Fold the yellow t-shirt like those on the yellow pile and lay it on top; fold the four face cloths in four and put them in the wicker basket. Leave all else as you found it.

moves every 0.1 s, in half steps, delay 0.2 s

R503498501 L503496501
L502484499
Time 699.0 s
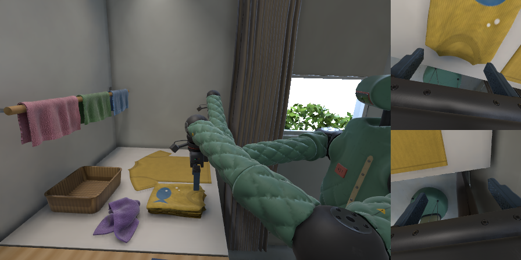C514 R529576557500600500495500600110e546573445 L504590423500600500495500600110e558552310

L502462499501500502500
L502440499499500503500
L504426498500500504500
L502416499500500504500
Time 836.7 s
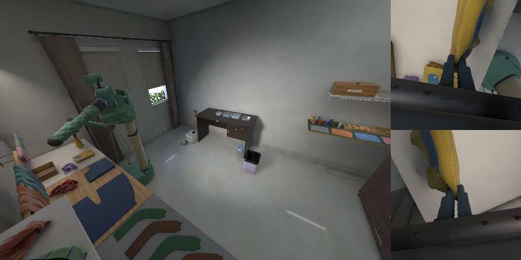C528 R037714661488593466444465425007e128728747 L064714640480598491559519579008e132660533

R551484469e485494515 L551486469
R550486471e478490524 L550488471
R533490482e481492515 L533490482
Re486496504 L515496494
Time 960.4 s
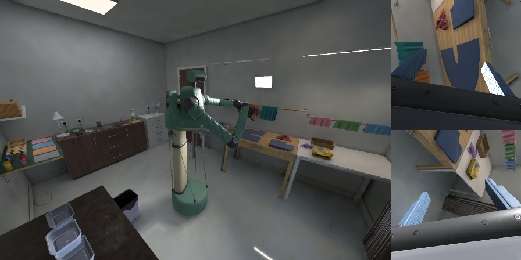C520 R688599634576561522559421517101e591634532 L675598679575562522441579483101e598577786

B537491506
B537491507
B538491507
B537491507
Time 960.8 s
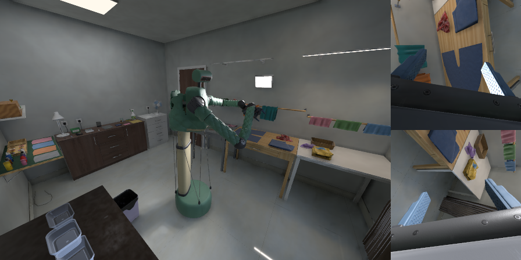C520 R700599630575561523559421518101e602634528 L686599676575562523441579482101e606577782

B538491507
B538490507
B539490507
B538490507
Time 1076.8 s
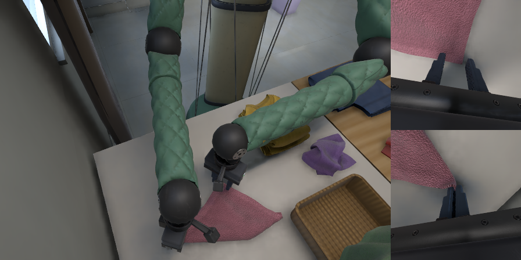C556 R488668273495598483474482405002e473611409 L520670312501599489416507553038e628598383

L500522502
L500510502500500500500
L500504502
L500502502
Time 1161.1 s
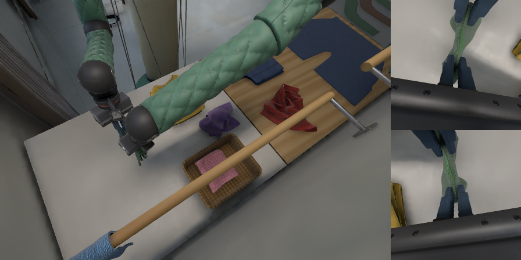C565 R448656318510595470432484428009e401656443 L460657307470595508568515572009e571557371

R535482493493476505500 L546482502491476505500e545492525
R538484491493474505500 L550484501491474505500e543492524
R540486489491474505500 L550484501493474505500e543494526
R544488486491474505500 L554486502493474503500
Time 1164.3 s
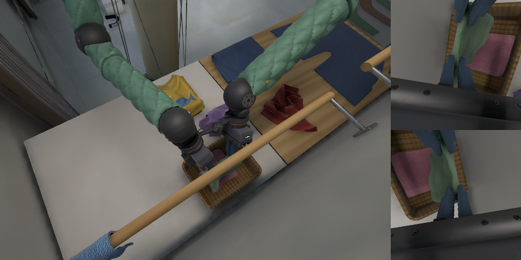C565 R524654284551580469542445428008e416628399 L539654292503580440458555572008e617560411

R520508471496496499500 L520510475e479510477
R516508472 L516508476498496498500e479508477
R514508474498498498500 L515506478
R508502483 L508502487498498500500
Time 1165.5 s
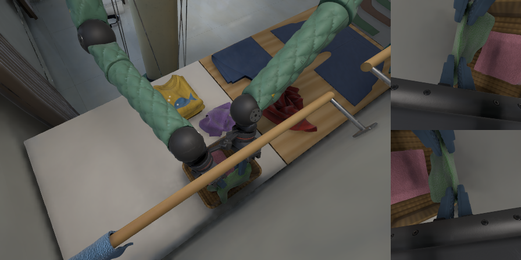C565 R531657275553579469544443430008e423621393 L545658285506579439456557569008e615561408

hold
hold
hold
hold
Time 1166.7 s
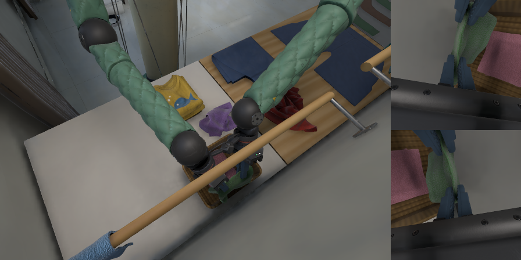C565 R533659272554578468544442431008e426618391 L548659281507578438456558569008e613561407

R498510500 L498512500
R493514505 L495514507
R490518513 L490518515
R488520516 L489520519502500500500
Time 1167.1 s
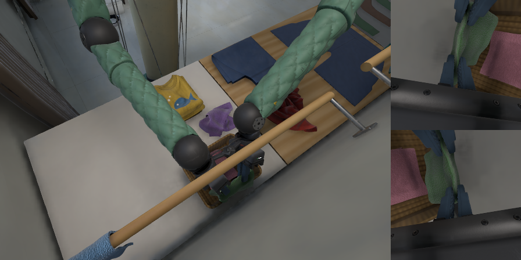C565 R534661271554578468544442431008e427617391 L548661280507578438456558569008e613563407

R485522518502500502500 L487522520
R485518518 L487520520502498500500
R485518520502500502500 L487520522502498502500
R485518522502498502500 L487518522504500503500
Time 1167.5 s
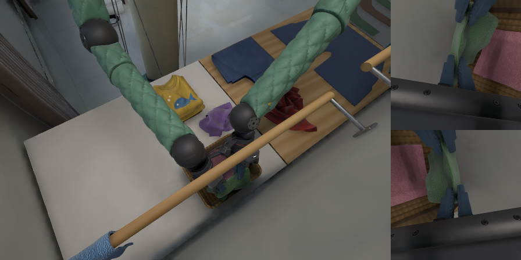C565 R531666274553579469544443431008e424621393 L546667284506579439456557569008e612566407

R485516522504498503500 L486516524504500503500e488508488
R482514524504500503500 L484516526506500503500
R482514524503500505500 L484514526506498503500
R482516526505500505500 L484514526506498503500
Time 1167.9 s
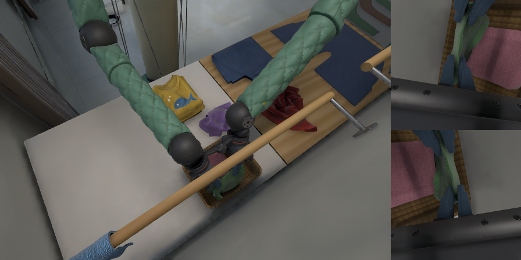C565 R529670278552580471545445430008e423623395 L543671287505580441455555571008e612567408

R484514524505500505500 L484514526506498503500
R484514524505500505500 L484516526506500503500
R484514524 L484516526506500503500
R482514524506498503500 L484514526506500503500
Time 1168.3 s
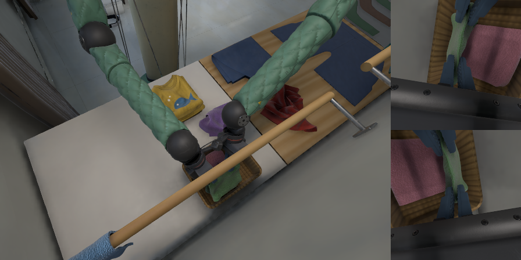C565 R526674283550583474546449427008e420627398 L540675292503583444454551573008e612569408

R482512524506498503500 L484512524506500503500
R485508520505500505500 L487512522506500503500
R485512522505500505500 L486512524505500505500
R485510520505500505500 L487510522505498505500
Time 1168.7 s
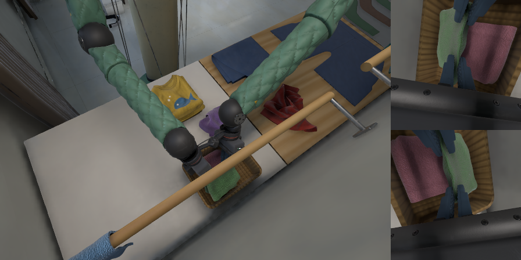C565 R523678288548585477547453426008e417630401 L537678297501585447453547575008e611570409

R485510520505500505500 L487508520506498503500
R487508518505500505500 L487508520506500503500
R487506518506500503500 L489508521506500503500
R488506516506500503500 L489508519506500503500
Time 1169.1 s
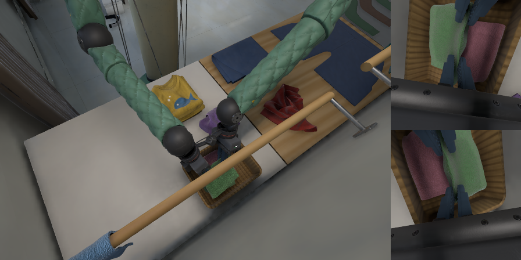C565 R520681291546587480549457424008e415631402 L535681301499587450451543576008e611571409

R488506514505500505500 L490506517506500503500
R490504513 L492504515506500503500
R493500509502500502500 L494500511
hold
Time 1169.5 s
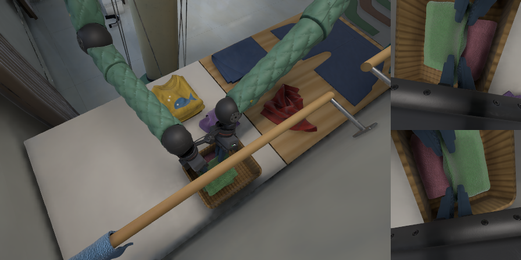C565 R519682294544588483549460423008e415632403 L533683303497588453450540577008e611572409

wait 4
R498498502 L497498504
R495500503498500500500 L497500504498500498500
R495502505 L497502506
R495502505496500497500 L497502506496500497500
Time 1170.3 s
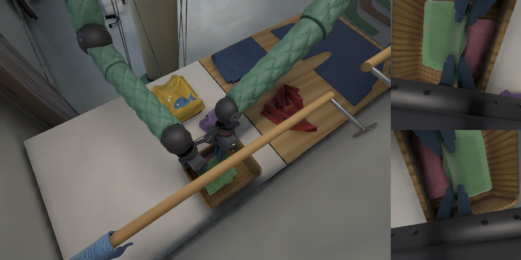C565 R518683294544588483550461423008e414633403 L533683304497588453450539577008e611572409

R495502503 L497502506
R495502503 L497502506498500498500e490502488
R495500503498500500500
hold
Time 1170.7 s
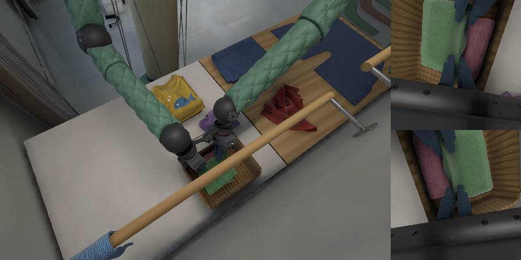C565 R518684295545587481549458424008e413634405 L532684305498587451451542577008e611573410

hold
hold
R500494498500500502510 L500494500500498500510
R503492496500500502522 L502492498500498500522
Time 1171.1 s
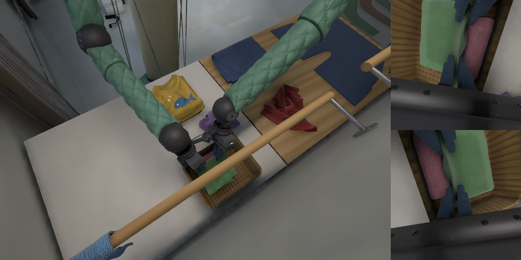C565 R518684295546587481549457424008e412635406 L532685305498587451451542577008e611573409

R505490493 L505490493
R505490491 L507488491
R505490493 L503490492
R500492500 L500492500
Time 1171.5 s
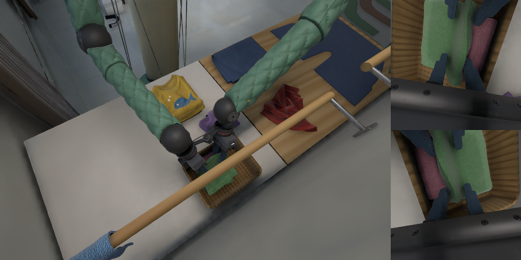C565 R518684294545587481549458424030e413634404 L533684304499587451451542576030e611572409

R493486505 L495486505
R489476508 L494476511
R486466510 L494468515
R486464512 L495464520
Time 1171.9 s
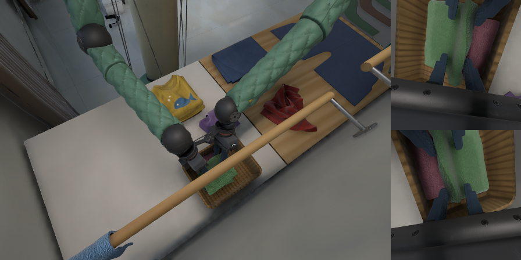C565 R518682293545587480549458424030e414633404 L534682303499587451451542576030e611572409

R486460514e502498498 L495460522
R484460514 L495460520
R484460514 L493460519
R482460512 L493462519
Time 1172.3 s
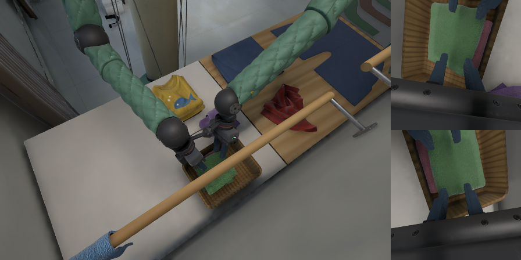C565 R516674296545587480549458424030e410635405 L533674307499587451451542576030e615568412

R486464512 L494466517
R489472508 L494472513
R493482505 L497482508
hold
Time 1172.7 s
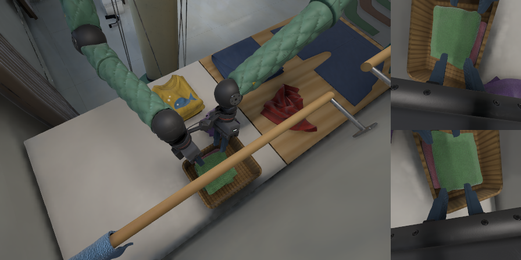C565 R513668298545587480549458424030e407636406 L532668310499587451451542576030e617566414

hold
hold
L497496504
R497496504
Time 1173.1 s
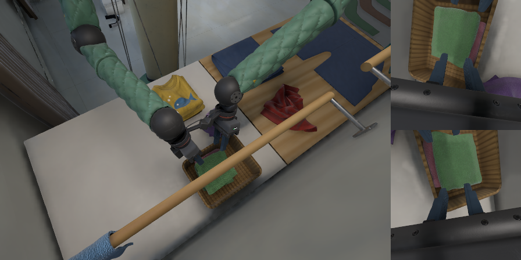C565 R513667298545587481549458424030e407636406 L532667310499587451451542576030e618565414

R493496503 L495496505
L493496503
hold
L498496502
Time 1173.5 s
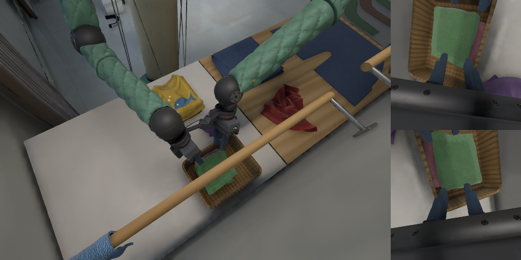C565 R512667298545587480549458424030e406636406 L531667311499587451451542576030e618565414

hold
hold
R499492510502500500500 L504492513502500500500e499490494
R499488520504500501500 L511486524506500501500e506486501
R500486526506500503500 L518482531508500501500e513484510
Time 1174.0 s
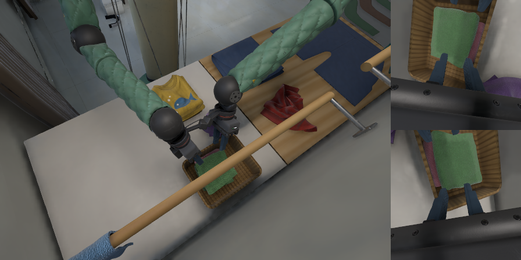C565 R512667298545587481549458424030e406636406 L531667311499587451451542576030e618565414

R502484531507500505503 L519484537510500501500
R503482535507500505500 L524484542512498502500
R505486537507500505500 L526486544512498502503
R507488539509500505500 L528488546514498502500
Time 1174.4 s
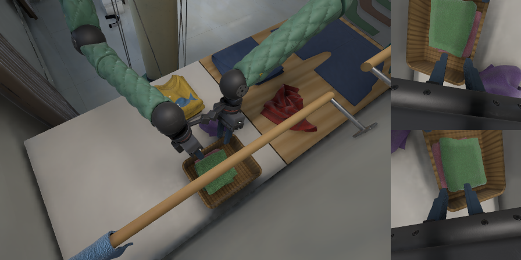C565 R513664304542589485550463422033e407637407 L536664318498591458450536579030e622560419

R509488540509500505500 L529490549514498502500
R511490540509500505500 L529492549514498502500
R512494540509500505500 L529494551516498502500
R514496540509500505500 L529496551516498502500e514482518
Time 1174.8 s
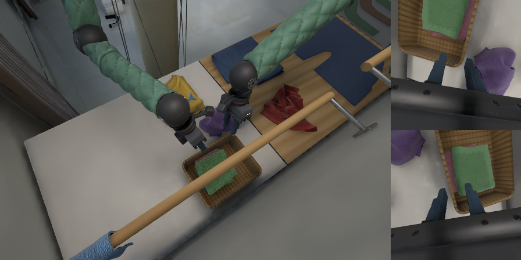C565 R515662312539592491551470420033e408637408 L543662328497594466448527581033e627557426

R516500541509500505500 L531500551518498503500
R517502539507500505500 L529506549518500503500
R515506536507500505500 L526512546520500503500
R517506537507500505500e530500504 L524518544520500505500
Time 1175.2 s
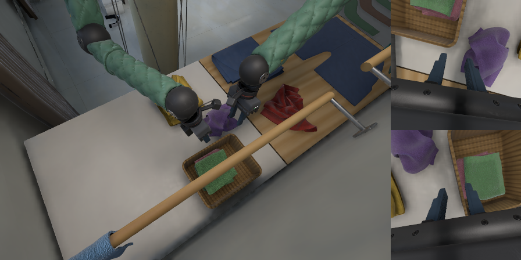C565 R519663320535594496552477418033e411638410 L549663338495597478447516583033e631553431

R518506533506498503500e532498504 L524524542518500505500
R518508533506500503500 L523528540516500502500
R516508529506500503500 L520526533514500502500
R514510526506500503500 L516526531514500502500
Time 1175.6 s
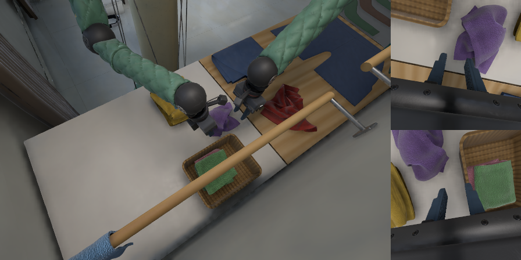C565 R522664326533595500553482417033e414639412 L554667345492599489446505584033e633553434

R513508522504500503500 L514522526512498502500
R508504513502500502500 L508514517
L503504508502500500500
R498496502
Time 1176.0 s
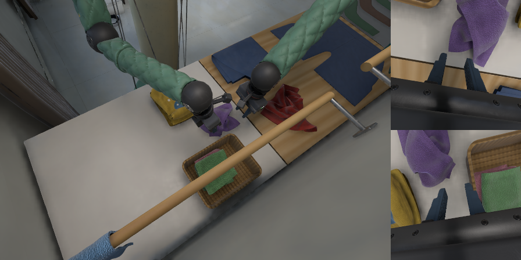C565 R526667331530595503553486417033e417639414 L558673351491600498446497584033e633554436

hold
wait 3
L498498500
hold
hold
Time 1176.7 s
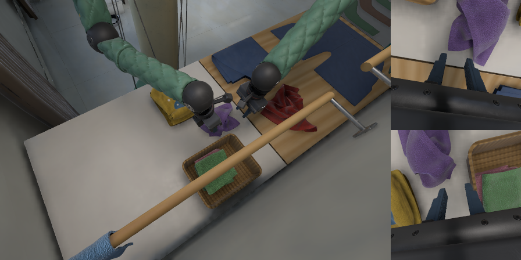C565 R526667331530595504554486417033e417639414 L558673351491600498446497584033e633554436

L497496504
hold
R492494501500500500503 L499496504500498500500
R480488495498500498500 L502498502502492500500
R467484487497500495505 L504498503502484500500
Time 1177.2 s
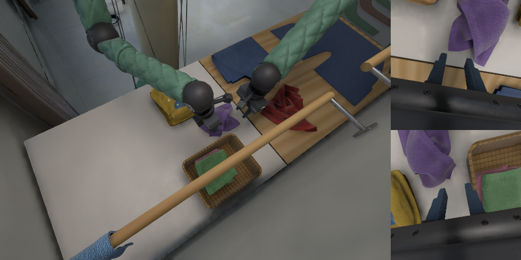C565 R525667331530595504554486417033e417639414 L558673351491600498446496584033e633554436

R458482484495500495500 L506500503502480498500
R450480481493500495500 L506502503502476498500
R446476480493500495500 L506504503504474499500
R445476478493500493505 L506506503504472499500e493508489
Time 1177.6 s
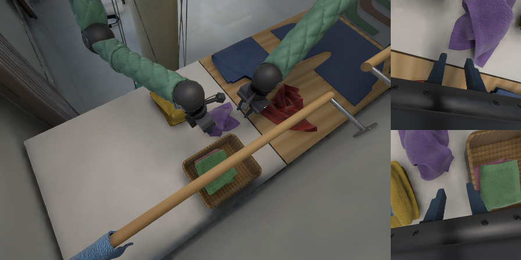C565 R518664327533594500553481417038e410641414 L560674351491600499435495576033e633555436

R441476475493498493500 L504510501504470499500
R437478475493498493503 L504514501502468498500
R433476474493500493500e464500497 L502518502502468498500
R429480474493500493503e462502499 L502522502504468499500
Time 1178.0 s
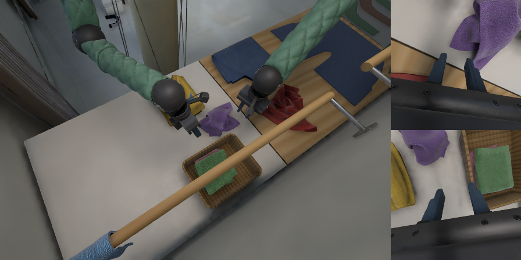C565 R507660323537593496553476419046e403642413 L561676351492600500422494562033e633555436

R429482472491500493500e460500498 L499524504504470499500
R426486469491500493500e454498496 L499526504504470499500
R424486469491500493500e456496496 L498528502502470498500
R424490469493500495503e458496496 L498530502502474498500
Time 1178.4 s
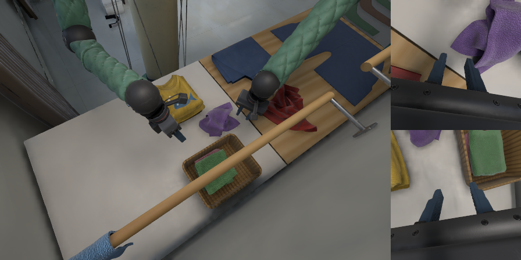C565 R493657316542590491551468420049e393643414 L561682351493600501410493543033e632558435

R422492469493500495500 L497536504502482500500
R424492469493500495500 L496542501502490500500
R422492469493500495500 L493548503e478528473
R424492469495500495503 L493544503
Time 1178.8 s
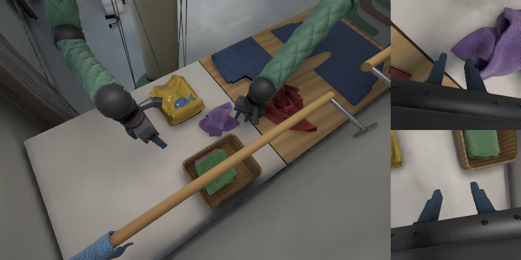C565 R475655309546588486550461422052e379643415 L561691351493600502404492527033e629563432

R422494469495500495500 L495528503
R423494471492500497500e466492495 L497514504
R427494472492500497500e472492498 L500504502
R429494474495500495500e473492494
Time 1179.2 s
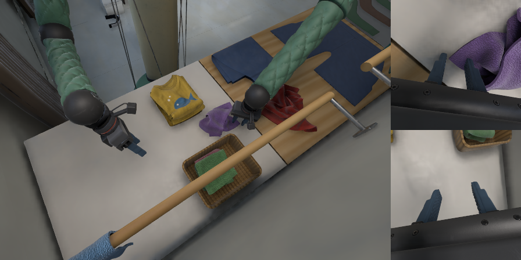C565 R462654303548586483549457424055e372642416 L560698351493600502404493527033e627566430

R431494474495500495500e471490494 L499500504
R433496474494500497503e473490494
R439496473494500497500
R443496476494500497504
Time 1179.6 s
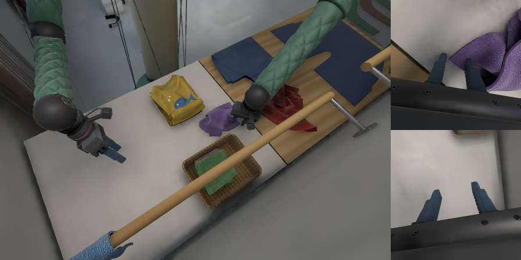C565 R448653297551584479548452426055e364641417 L560698351493600502404492527033e627567430

R444496480494500497500
R448496483494500497500
R456498484496500497500
R465498487
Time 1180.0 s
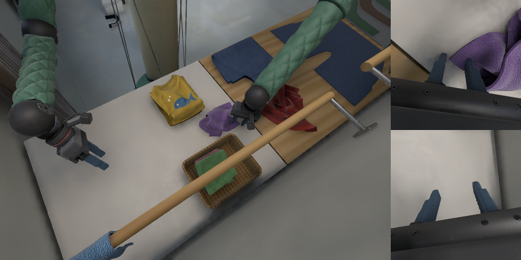C565 R436653291552582476547449428059e357639417 L560698351493600502404492527033e627566430

R481496493498500498500
hold
hold
hold
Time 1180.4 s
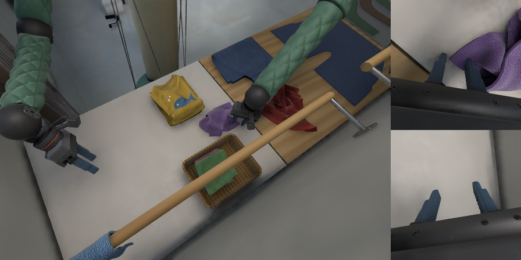C565 R430653289553581475546447429059e354638417 L560698351493600502404492527033e627566430

hold
L500500502500500500494
L504500501500500498489
L506498501
L506500501498500498494
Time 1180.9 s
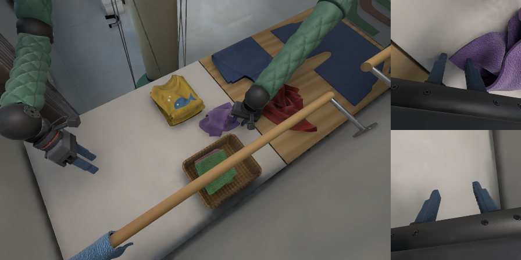C565 R431653289553581474546447429059e354638417 L561698351493600502404492526023e627566430

L506500501
L506500501500500500495
L506500501
L506500501500500500496
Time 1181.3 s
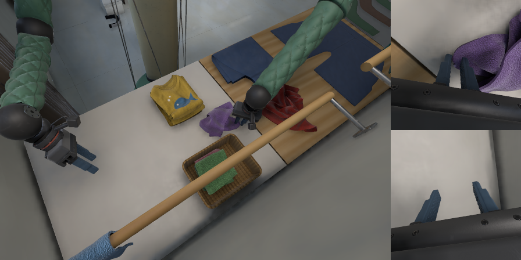C565 R431653289553581474546447429059e354638417 L562698351493600502404493527013e627566430

L506500501
L506500501
hold
hold
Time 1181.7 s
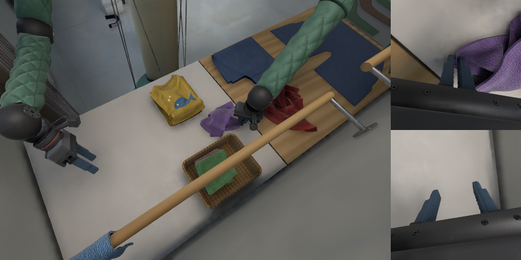C565 R431653289553581474546447429059e354638417 L563698351492600502404492527008e627566431

hold
L500500502
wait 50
L500488502
L500476502498502498500
L500466502498502498495
L497462504500502498500
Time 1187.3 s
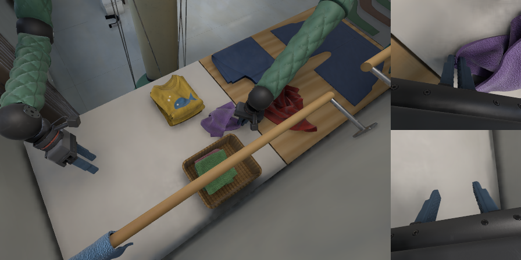C565 R431653289553581475546447429059e354638417 L563697350493600502404492527007e628565432

L496458501500504498500
L496456501
L496456501498504498500e503482494
L495454503
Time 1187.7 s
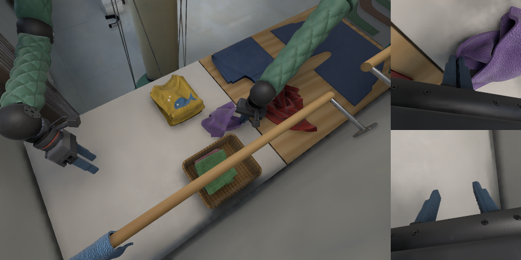C565 R431653289553581474546447429059e354638417 L563691351494600502404494529003e629563433

L496450501500504498500
L495450503500504498500
L496448501500504498500
L493448503500504498500
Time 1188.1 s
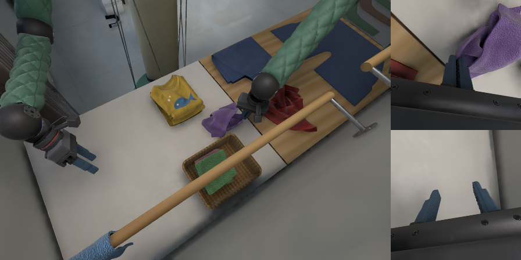C565 R431653289553581474546447429059e354639417 L563680351495600501405495531003e632557435

L494444501498506498500
L492442501499510496500
L492442503499510496500
L490440503499510496500e501478492
